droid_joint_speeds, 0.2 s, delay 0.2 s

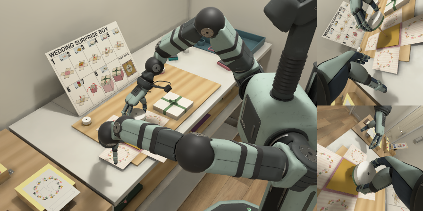R joints 147 -11 -28 116 -49 -2 -31, 495 -193 116, 1 -1 -100, 82 58 0, 65, tips 13 2 104, 20 80 105, 5 79 106, -9 36 48. L joints 113 10 57 70 26 -34 -83, 577 -28 92, 0 0 -100, -25 97 0, 81, tips 13 10 103, 18 -89 104, 3 -89 105, -11 -90 102. Torso joints 635. Base. Camera 468 718 880, -5 -78 -62, -100 6 1

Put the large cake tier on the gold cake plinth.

[0.00, 0.00, 0.00, 0.00, 0.00, 0.00, 0.00, 0.37, 0.000, 0.000, 0.000, 0.000, 0.000, 0.000, 0.000, 0.000, 0.000, 0.000, 0.000, 0.000, 0.00, 0.00, 0.00, 0.00, 0.00, 0.00, 0.00, 0.00, 0.000, 0.000, 0.000, 0.000, 0.000, 0.000, 0.000, 0.000, 0.000, 0.000, 0.000, 0.000, 0.000, 0.000, 0.000, 0.00]
